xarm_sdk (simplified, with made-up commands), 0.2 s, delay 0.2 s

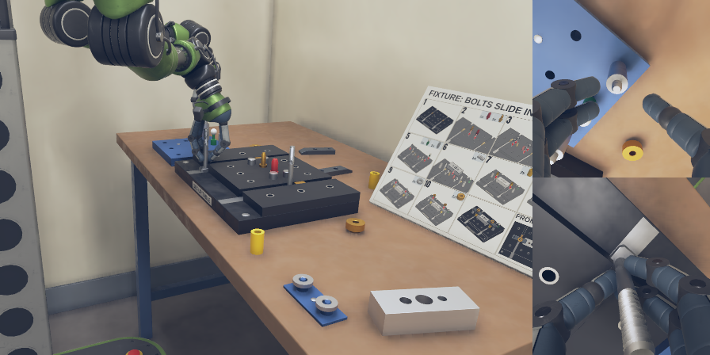R 333 38 69, -10 2 -100, -73 68 8, 0, tips 0 -9 145, 12 11 147, -12 1 143. L 449 341 110, 0 0 -100, 83 56 0, 36, tips 0 27 146, 12 -26 147, -12 -26 147. Base. Camera -77 -1020 413, 45 83 -33, 88 -46 5
right.set_servo_cartesian([333.3, 37.7, 69.2, 175.2, -3.1, -132.9])
right.set_gripper_position(0)
right.move_thumb(0.0, -8.9, 144.7)
right.move_index(11.5, 10.8, 147.5)
right.move_middle(-11.5, 0.7, 143.4)
left.set_servo_cartesian([448.9, 340.8, 109.9, -179.9, 0.1, 124.4])
left.set_gripper_position(240)
left.move_thumb(0.0, 26.9, 145.7)
left.move_index(11.5, -25.9, 146.6)
left.move_middle(-11.5, -25.8, 146.8)
base.move(0.0, 0.0, 0.0)

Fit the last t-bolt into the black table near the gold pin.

right.set_servo_cartesian([363.9, 37.0, 69.5, 175.2, -3.1, -132.9])
right.move_thumb(0.0, 0.5, 140.4)
right.move_index(11.5, -6.4, 139.7)
right.move_middle(-11.5, -1.2, 142.6)
left.set_servo_cartesian([449.1, 340.7, 109.9, -179.9, 0.1, 124.4])
left.set_gripper_position(242)
left.move_thumb(0.0, 27.1, 146.0)
left.move_index(11.5, -25.4, 146.5)
left.move_middle(-11.5, -25.9, 146.7)
base.move(0.0, -0.1, 0.0)
